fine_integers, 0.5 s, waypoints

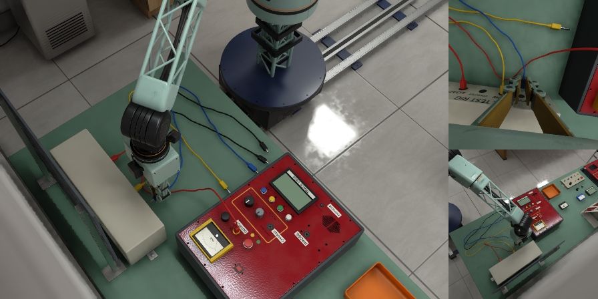R 923 487 66, 2 0 -100, 0 100 0, 12. Base. Camera 1180 1069 1356, -32 -39 -87, -78 63 1
92252,48691,6579,-29,31254,-76,1173,0,0,0

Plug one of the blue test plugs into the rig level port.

92597,48623,5944,-22,31070,17,2,-5,0,2
